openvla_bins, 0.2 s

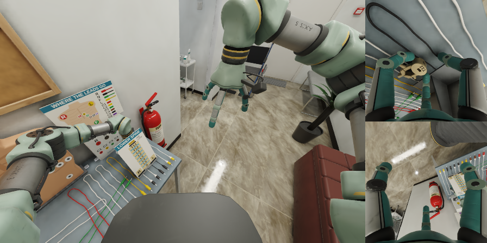R 126 -44 407, 0 72 69, -100 1 -1, 142, tips 0 -82 147, 71 41 147, -71 41 147. L -293 193 769, 7 77 63, 76 -46 47, 56, tips 0 36 146, 31 -18 146, -31 -18 146. Base. Camera 1470, 0 -72 -69

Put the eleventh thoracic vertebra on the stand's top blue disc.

128 128 128 128 128 128 255 128 128 128 128 128 128 128 128 128 128 128 128 128 128 128 84 128 121 128 122 131 128 134 132 128 128 128 128
